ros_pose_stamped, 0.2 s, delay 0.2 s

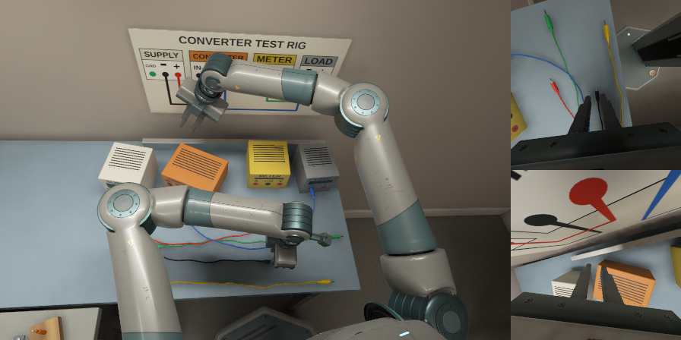R 789 -19 167, 25 28 -93, -70 -61 -37, 23. L 344 -98 65, 0 1 -100, -88 48 0, 23. Base. Camera 196 141 931, 42 -31 -85, -45 -89 10
right_pose: {position: {x: 0.7886, y: -0.0190, z: 0.1675}, orientation: {x: -0.896, y: 0.401, z: -0.058, w: 0.180}}
right_gripper: {position: 0.0233}
left_pose: {position: {x: 0.3437, y: -0.0983, z: 0.0650}, orientation: {x: -0.508, y: 0.861, z: 0.003, w: 0.001}}
left_gripper: {position: 0.0233}
base: {forward: 0.0000, left: 0.0000, turn_left: 0.000}

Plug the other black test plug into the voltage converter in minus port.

right_pose: {position: {x: 0.7886, y: -0.0184, z: 0.1676}, orientation: {x: -0.897, y: 0.401, z: -0.059, w: 0.180}}
left_pose: {position: {x: 0.3433, y: -0.0986, z: 0.0586}, orientation: {x: -0.509, y: 0.861, z: 0.001, w: 0.000}}
base: {forward: -0.0001, left: 0.0000, turn_left: 0.000}
